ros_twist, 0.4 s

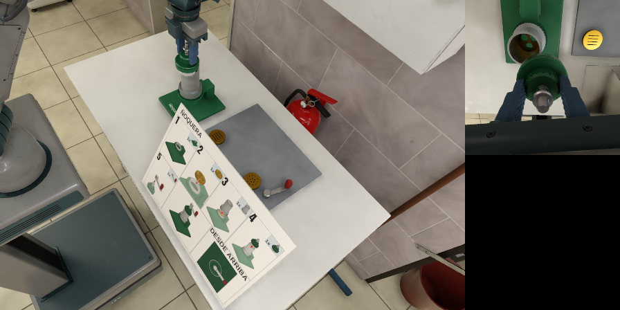R 560 5 262, -1 0 -100, 11 -99 0, 41. Base. Camera 218 -567 841, 37 36 -85, 80 -60 9

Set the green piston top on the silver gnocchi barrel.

twist: {linear: {x: 0.021, y: 0.023, z: -0.004}, angular: {x: 0.00, y: 0.00, z: 0.00}}
gripper: {position: 0.001}
cmd_vel: {linear: {x: 0.000, y: 0.000}, angular: {z: 0.000}}
